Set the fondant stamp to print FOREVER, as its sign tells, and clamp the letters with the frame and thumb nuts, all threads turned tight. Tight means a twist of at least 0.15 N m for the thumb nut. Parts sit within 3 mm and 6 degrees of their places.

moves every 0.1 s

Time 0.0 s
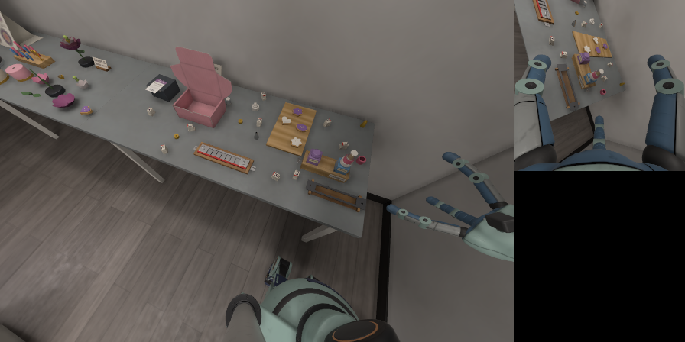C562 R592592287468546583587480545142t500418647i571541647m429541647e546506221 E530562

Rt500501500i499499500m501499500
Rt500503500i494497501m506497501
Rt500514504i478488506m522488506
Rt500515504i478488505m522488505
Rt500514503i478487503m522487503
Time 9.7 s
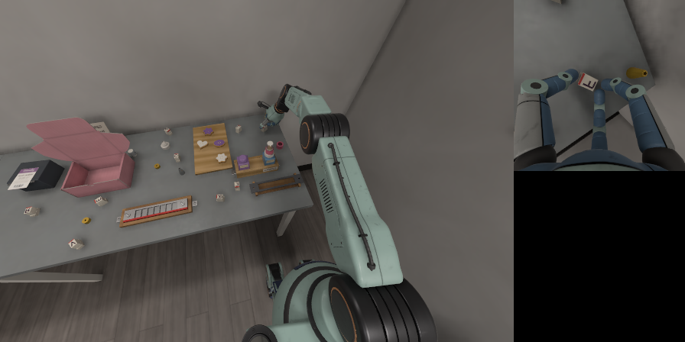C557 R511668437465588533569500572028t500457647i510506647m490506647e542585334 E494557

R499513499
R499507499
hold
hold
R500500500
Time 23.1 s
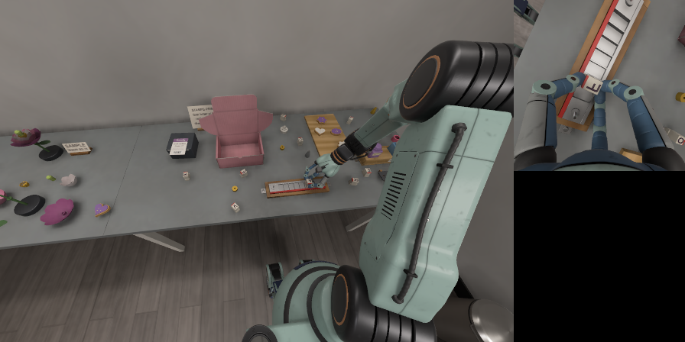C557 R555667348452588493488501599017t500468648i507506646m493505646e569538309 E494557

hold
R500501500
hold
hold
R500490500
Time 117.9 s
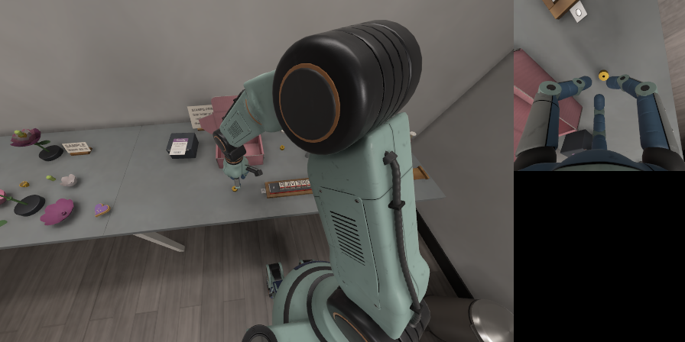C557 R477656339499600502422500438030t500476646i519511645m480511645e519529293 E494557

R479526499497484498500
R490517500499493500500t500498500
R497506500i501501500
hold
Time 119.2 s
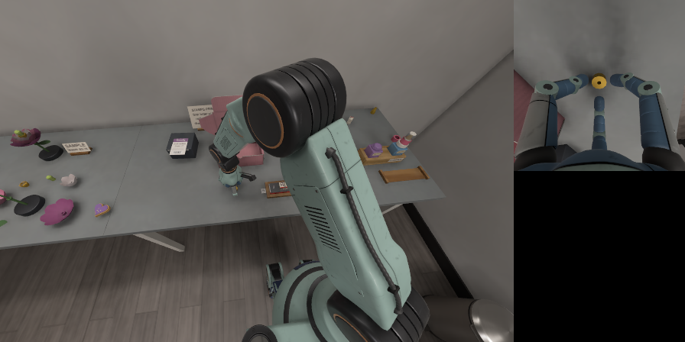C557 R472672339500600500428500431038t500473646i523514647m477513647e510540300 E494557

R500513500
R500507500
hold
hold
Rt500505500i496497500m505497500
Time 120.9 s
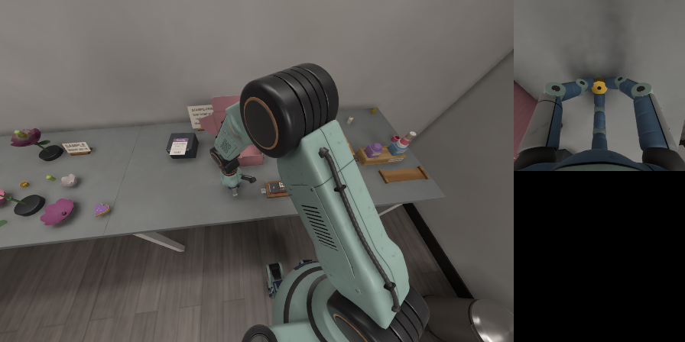C557 R472675339500600500428500431018t500482646i515509646m486508646e509542302 E494557

Rm512492493
hold
R500497500
R500485500
R502471500501499501500
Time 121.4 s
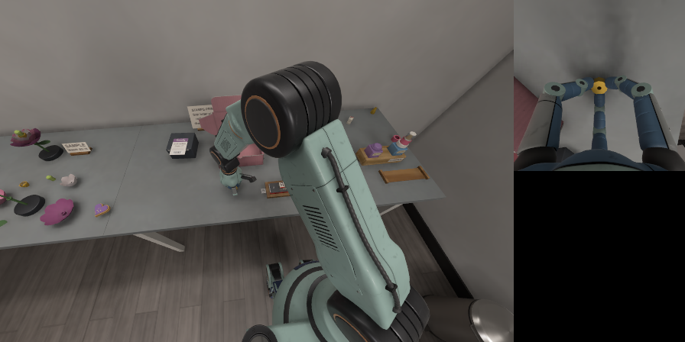C557 R472672339500600500428500431018t500482646i515509646m486508646e510540301 E494557

R510461499505495503500
R520458499508491505500
R534465498508489504500
R545475498507487502500
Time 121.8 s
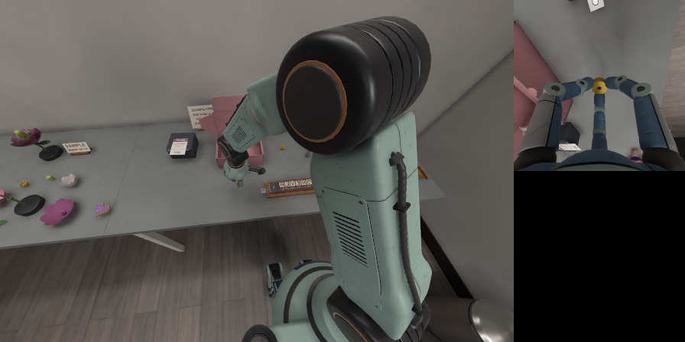C557 R481655339493599510436503423018t500482646i515509646m486508646e522526291 E494557

R550487500503487499500
R551496501498488495500
R552502501494488493500
R549505501491488493500
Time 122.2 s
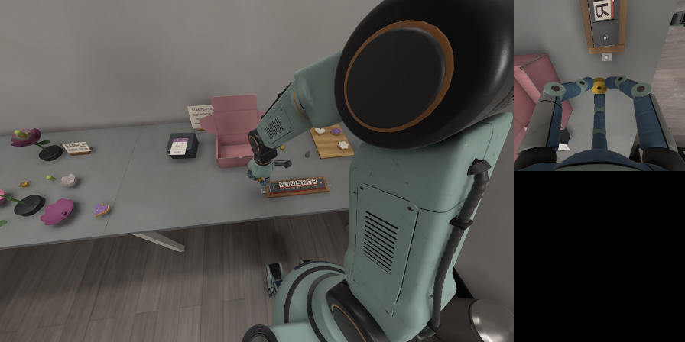C557 R503652339496600508453505412018t500482646i515509646m486508646e533521288 E494557

R538511500492492495500
R525515500496497498500
R512510500498499499500t500510496i487491493m511491493
R503503500
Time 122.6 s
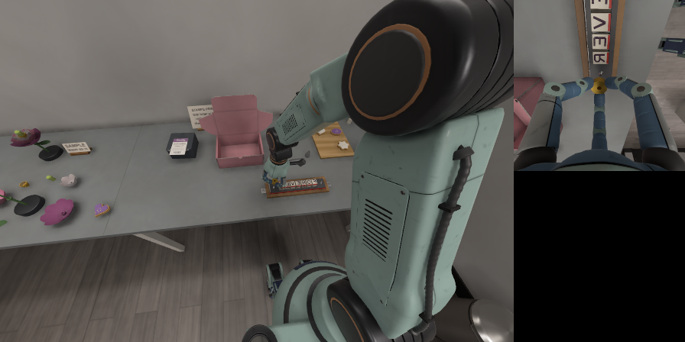C557 R516657339499600500460500408018t500482646i515509646m486508646e536523292 E494557

R500500500500500499500
hold
hold
hold
hold
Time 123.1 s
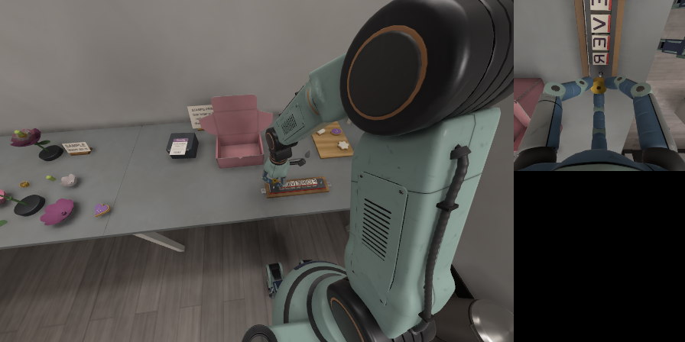C557 R516657339500600500460500408018t500481646i515508646m486507646e536524292 E494557

R499507499
R498513499
R498515499
R499513498
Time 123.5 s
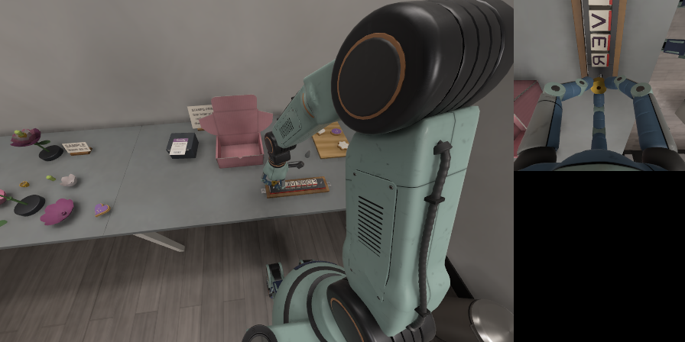C557 R515662339500600500460500408018t500481646i515508646m486507646e534526295 E494557

R500510498
R500508499t500512494i488492493
R500507500
R500506500
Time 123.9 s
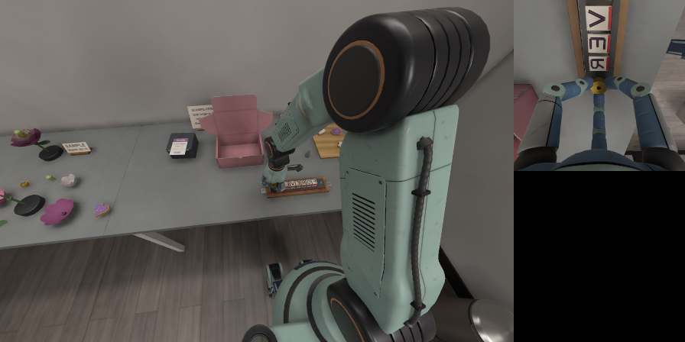C557 R515665339500600500460500408018t500482646i515508646m486507646e533528298 E494557

R500505500
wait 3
Rt500509496i491494495m508494495
Rt500503499i497498499m503498499
Rt500499500i501500500m499500500
Rt500497500i502501500m498501500
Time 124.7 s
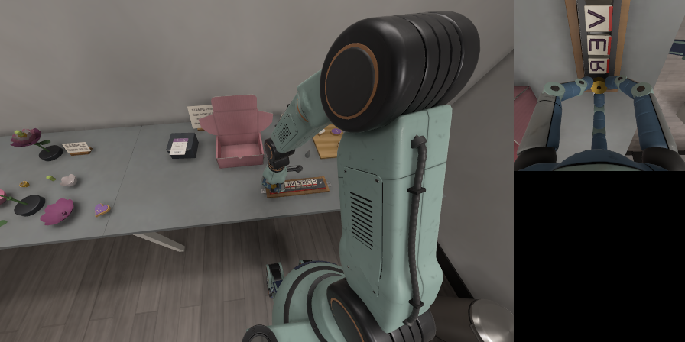C557 R515667339500600500460500408021t500481646i516509647m485508647e533529299 E494557

hold
hold
Rt500501500
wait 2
R501493500t500504500i496498500m504498500
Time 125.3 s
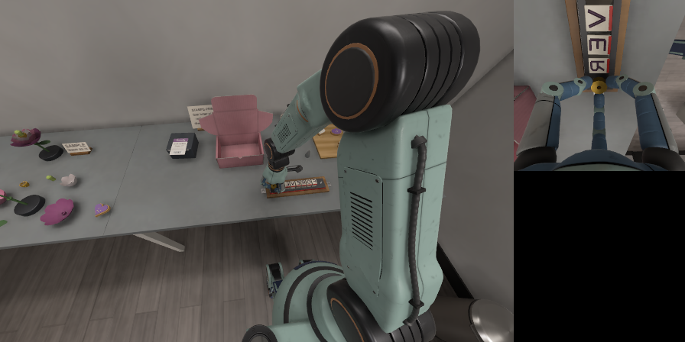C557 R515666339500600500460500408023t500479646i518510646m484509646e533529299 E494557

R501487501500497500500
R501490500500484500500t500505500i496498500
R501497500500470500500t500504500i496498500m502499500
R500500500500463500500t500503499i495497498m505497498
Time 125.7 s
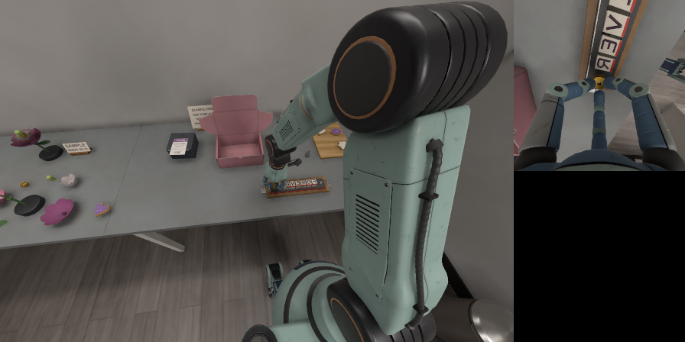C557 R516663339500600500490500400013t500485646i513507647m488507646e534526296 E494557

R500501500500464500500t500502500i498499500m501500500
R500505500500478500500t500503499i496498498m504498498
R500509500500497500500t500499501i501501501m499501501
R500507500500522500500t500500501m498501501
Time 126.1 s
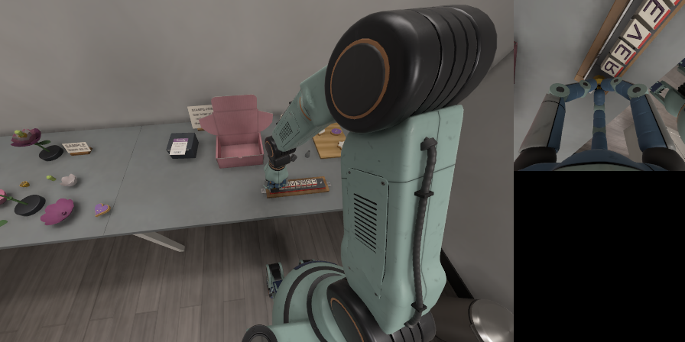C557 R516664339500600500510500401008t500487646i510505645m491505645e534527297 E494557

R500505500500543500500
R500505501500553500500i502502502m497502502
R500505500500555500500t500499500
R500505500500555500500i502502503m496502503
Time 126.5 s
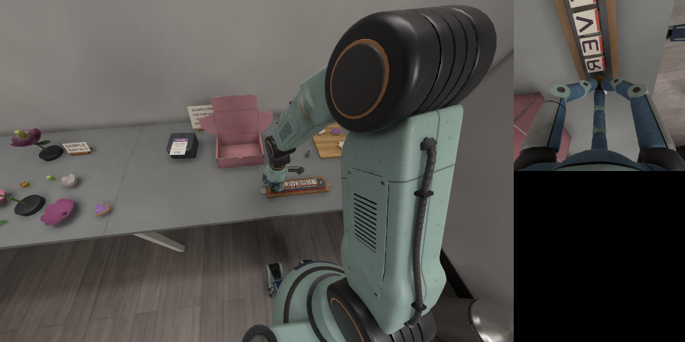C557 R516664339500600500438500422007t500487646i510506645m491505645e534527297 E494557

R500505500500555500500i503502503m495503503
R500505500500555500500
R500505500500555500500i504503503m495503503
R500505500500556499500m494504504
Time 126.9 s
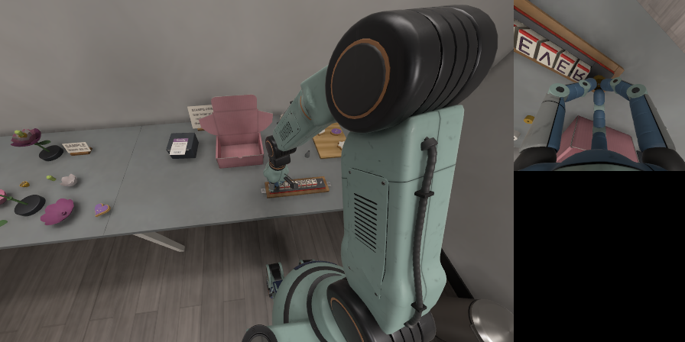C557 R516664339500600500400500492008t500486646i510505645m490505645e534527297 E494557

R500505500500556499500i505504504
R500505500500555500500
R500506500500555500500i506504504m493504504
R500506500500555499500m493505504
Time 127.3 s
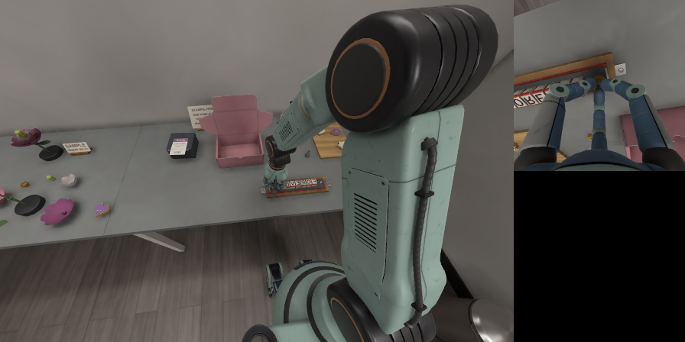C557 R515664339500600500427500568008t500486646i509505646m490505646e534527297 E494557

R500506500500555499500i507505504
R500506500500555500500m492505504
R500506500500555500500i508505504
R500506500500555500500i509505504
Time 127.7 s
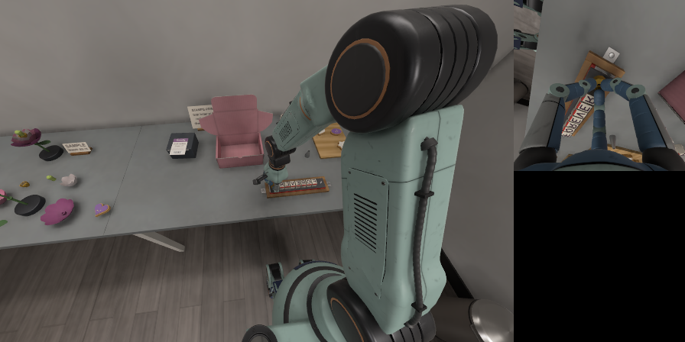C557 R515664339500600500500500600008t500486646i509506646m490506646e534527297 E494557

R500506500500555500500m491506504
R500506500500556500500i510506505m491506505
R500506500500556500500
R500506500500555500500
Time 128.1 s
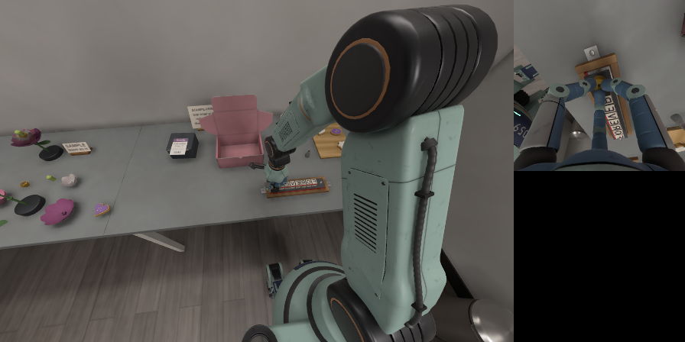C557 R515664339500600501574499568009t500486646i509506646m490507646e534527297 E494557

R501506500500555500500i511506505m490505505
R501506500499555500500
R500506500500556500500i511506505m489505505
R500506500500554500500i512506505
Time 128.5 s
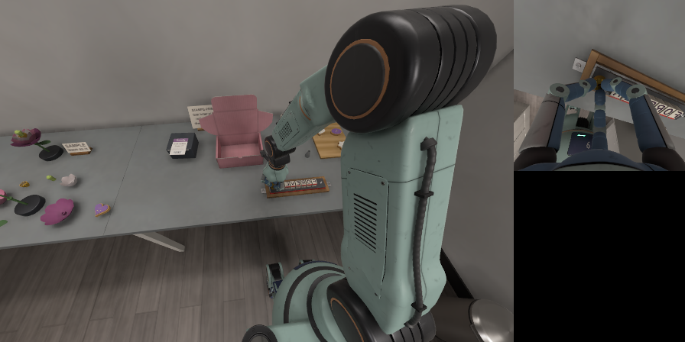C557 R515664339500600500600500492009t500486646i510506646m490507646e534527297 E494557

R500506499500555500500m488505505
R501506499500555500500
R501506499500551500500i512506504m487504505
R500506499500533500500i513506504
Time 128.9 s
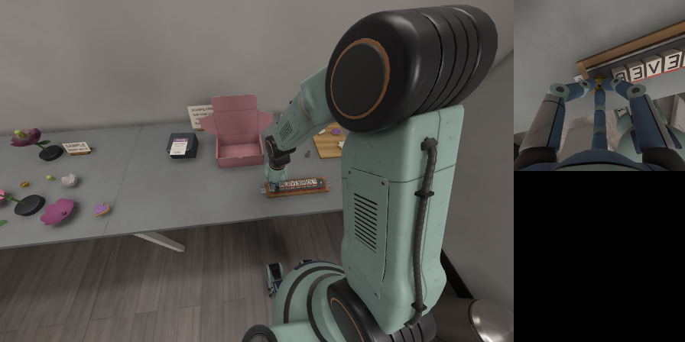C557 R515664339500600500568500427010t500486646i511506646m490507646e534527297 E494557

R500506500500513500500
Rm486504505
Ri502501501
R500505499i500501501
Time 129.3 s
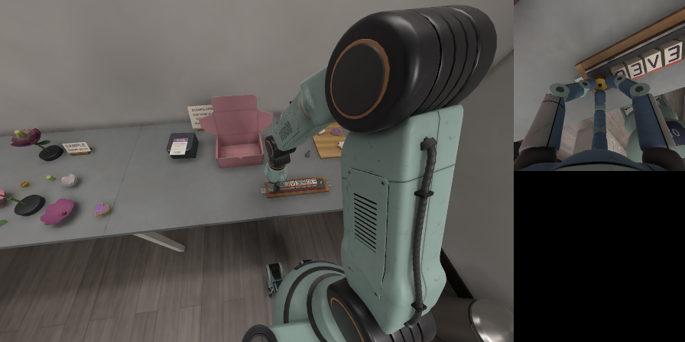C557 R515664339500600500564500423014t500486647i516509648m490507646e534527297 E494557

R500501499i499500500m485504505
R500498499500496500500i499500500
R500498499500478500500i497499499m489503504
R500498500500458500500i496498498m506498498
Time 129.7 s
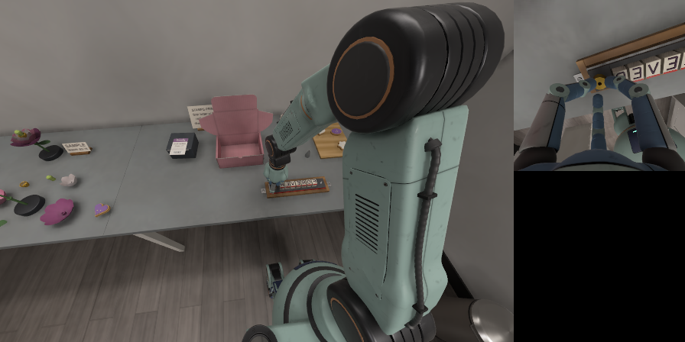C557 R516663339500600500580500441021t500486647i515509648m477510651e534527296 E494557

R500499500500449500500m511497496
R500500501500448500500m510497496
R500500500499447500500
R500500500499448500500i499499500
